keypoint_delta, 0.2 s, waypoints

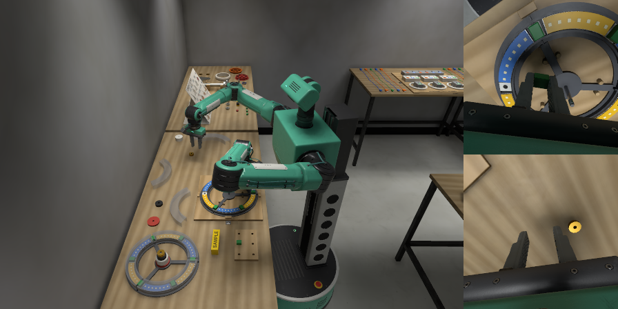R -211 979 1471, 0 100 0, -90 0 43, 37. L 43 1018 1196, 0 100 0, -63 0 -78, 21. Base. Camera 1104, 0 58 82, 100 1 0

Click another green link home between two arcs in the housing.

R500500500 L497504555515499516485499486 B500500500
